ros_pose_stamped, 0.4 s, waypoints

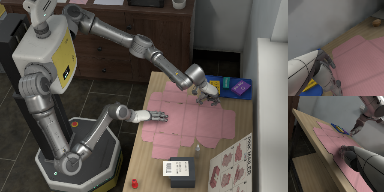R 506 -56 713, 11 6 -99, 88 46 13, 36, tips 32 109 95, 29 156 104, 5 168 107, -19 157 105. L 811 68 784, -18 -2 -98, -97 -14 18, 26, tips 15 -22 122, 17 -80 123, 6 -47 80, -11 -44 72. Base. Camera 806 -1146 2259, -17 63 -76, 98 19 -6
right_pose: {position: {x: 0.5063, y: -0.0562, z: 0.7129}, orientation: {x: 0.514, y: 0.855, z: 0.055, w: 0.032}}
right_gripper: {position: 0.0365}
right_thumb: {thumb_x: 0.0317, thumb_y: 0.1092, thumb_z: 0.0953}
right_index: {index_x: 0.0293, index_y: 0.1560, index_z: 0.1038}
right_middle: {middle_x: 0.0048, middle_y: 0.1676, middle_z: 0.1074}
right_ring: {ring_x: -0.0189, ring_y: 0.1570, ring_z: 0.1048}
left_pose: {position: {x: 0.8110, y: 0.0680, z: 0.7841}, orientation: {x: 0.754, y: -0.651, z: -0.060, w: 0.067}}
left_gripper: {position: 0.0259}
left_thumb: {thumb_x: 0.0149, thumb_y: -0.0215, thumb_z: 0.1222}
left_index: {index_x: 0.0169, index_y: -0.0803, index_z: 0.1231}
left_middle: {middle_x: 0.0065, middle_y: -0.0469, middle_z: 0.0802}
left_ring: {ring_x: -0.0109, ring_y: -0.0436, ring_z: 0.0717}
base: {forward: 0.0000, left: 0.0000, turn_left: 0.000}

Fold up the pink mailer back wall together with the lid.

right_pose: {position: {x: 0.4821, y: -0.0569, z: 0.6986}, orientation: {x: 0.514, y: 0.856, z: 0.038, w: 0.023}}
right_gripper: {position: 0.0424}
right_thumb: {thumb_x: 0.0290, thumb_y: 0.0992, thumb_z: 0.1069}
right_index: {index_x: 0.0291, index_y: 0.1552, index_z: 0.1045}
right_middle: {middle_x: 0.0047, middle_y: 0.1613, middle_z: 0.1147}
right_ring: {ring_x: -0.0191, ring_y: 0.1559, ring_z: 0.1057}
left_pose: {position: {x: 0.8118, y: 0.0682, z: 0.7834}, orientation: {x: 0.754, y: -0.651, z: -0.060, w: 0.067}}
left_gripper: {position: 0.0257}
left_thumb: {thumb_x: 0.0148, thumb_y: -0.0213, thumb_z: 0.1222}
left_index: {index_x: 0.0165, index_y: -0.0802, index_z: 0.1231}
left_middle: {middle_x: 0.0065, middle_y: -0.0468, middle_z: 0.0795}
left_ring: {ring_x: -0.0108, ring_y: -0.0430, ring_z: 0.0713}
base: {forward: 0.0002, left: 0.0000, turn_left: 0.000}
